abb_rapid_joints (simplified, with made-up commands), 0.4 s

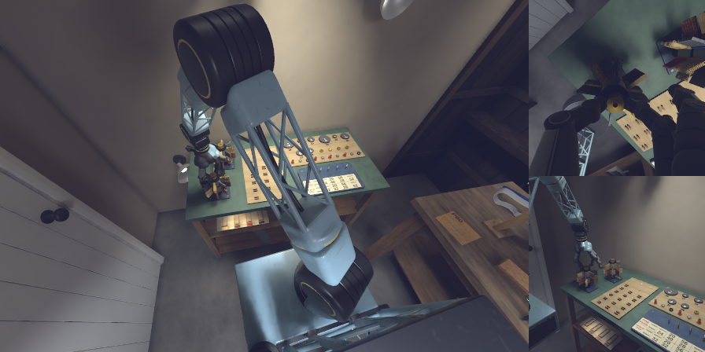R joints -30 35 -5 107 1 38 69, 644 274 177, 4 -3 -100, 72 -69 5, 24, tips 0 -28 175, 30 94 176, 0 20 178, -30 95 176. Torso joints 560. Camera 12 184 904, 60 -16 -79, -26 -96 0
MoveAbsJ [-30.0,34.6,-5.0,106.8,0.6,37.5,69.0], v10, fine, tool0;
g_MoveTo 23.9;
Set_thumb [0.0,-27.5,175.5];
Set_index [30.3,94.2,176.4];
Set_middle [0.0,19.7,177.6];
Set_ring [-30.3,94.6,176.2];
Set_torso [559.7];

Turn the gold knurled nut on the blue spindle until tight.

MoveAbsJ [-40.0,36.5,-17.9,105.3,11.4,41.5,107.5], v150, fine, tool0;
g_MoveTo 9.1;
Set_thumb [0.0,-13.8,171.0];
Set_index [30.3,94.3,176.4];
Set_middle [0.0,-0.5,169.2];
